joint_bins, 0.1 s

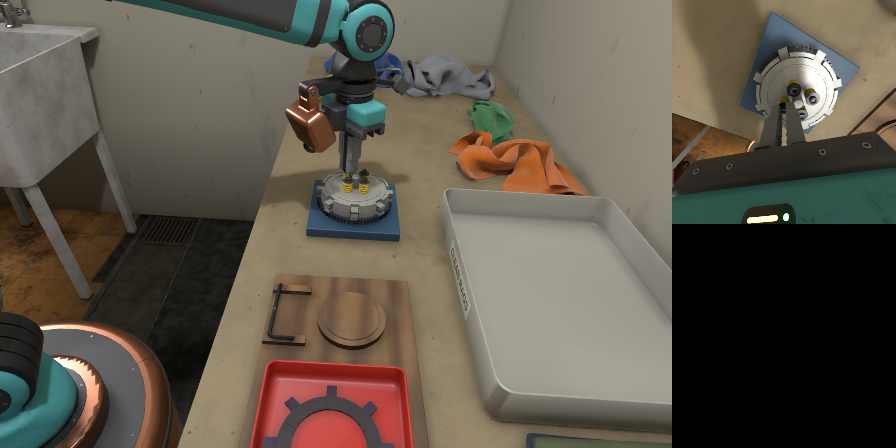R joints -2 4 102 0 74 166, 693 19 96, 0 0 -100, 26 -97 0, 8. Camera 421 -573 460, 31 73 -61, 93 -37 4

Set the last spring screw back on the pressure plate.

128 128 128 128 128 88 53
